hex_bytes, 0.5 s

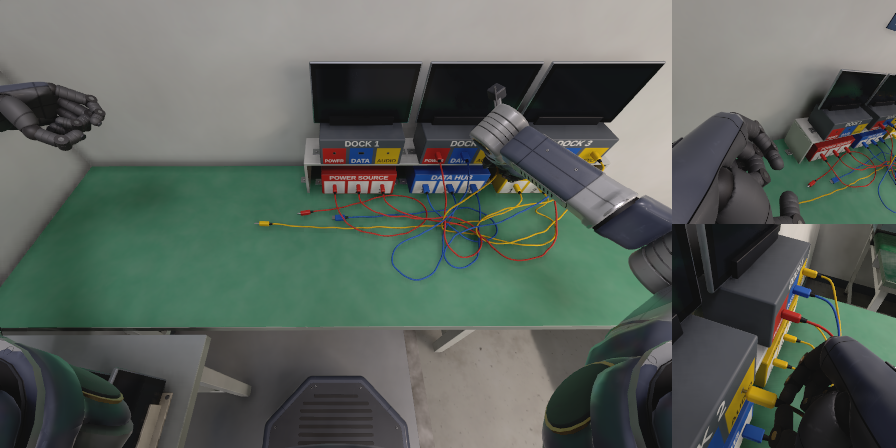R 394 467 513, 0 89 45, 100 0 -1, 0, tips 17 38 106, 19 53 107, 7 44 66, -9 40 59, -21 39 54. L -384 268 373, 81 56 -16, -19 0 -98, 12, tips 18 -28 107, 17 -66 108, 6 -43 74, -10 -40 66, -21 -39 59. Base. Head 0 54. Camera 1408, 0 81 59, 100 0 0

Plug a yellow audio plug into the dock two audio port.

8817D983F7F58018C3FFF8178587CC8157C47D58018077DD7FB8057F37F88147E4804804802800800800E0D8008008008008008008008008008008008008008008007FC8007FB800800
